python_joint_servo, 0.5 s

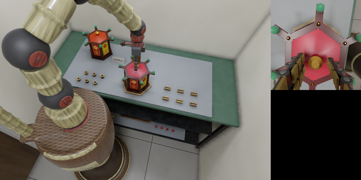R joints 51 1 50 92 0 37 56, 336 -384 223, 0 0 -100, -95 30 0, 48. Torso joints 345. Base. Camera -357 -231 1039, 52 -11 -84, -19 -98 2
arm.servo_j([0.898, 0.019, 0.877, 1.598, -0.002, 0.647, 0.980])
arm.gripper.move(0.048)
torso.move(0.345)
base.move(0.000, 0.000, 0.000)

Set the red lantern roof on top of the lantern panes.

arm.servo_j([0.898, -0.104, 0.794, 1.656, -0.002, 0.795, 0.979])
